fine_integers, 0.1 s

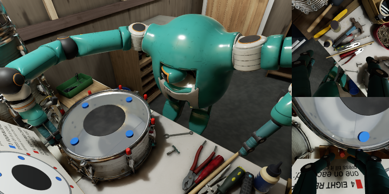R 615 -264 931, 0 8 -100, 3 100 8, 29, tips 0 -22 145, 12 25 146, -12 24 146. L 374 346 1028, 1 1 -100, 68 -73 0, 126, tips 0 75 146, 12 -74 146, -12 -74 146. Base. Camera 709 233 1378, -62 -45 -64, -54 84 -7
61506,-26376,93143,500,31385,1185,2915,0,-2178,14550,1151,2471,14625,-1152,2422,14633,37377,34592,102759,-29148,-11499,-236,12610,0,7512,14566,1152,-7440,14637,-1152,-7418,14650,0,0,0

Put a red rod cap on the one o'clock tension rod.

61505,-26377,93243,498,31385,1185,2631,0,-2196,14547,1151,2152,14694,-1152,2128,14708,37379,34592,102759,-29148,-11499,-236,12610,0,7501,14571,1152,-7412,14605,-1151,-7368,14618,8,2,2
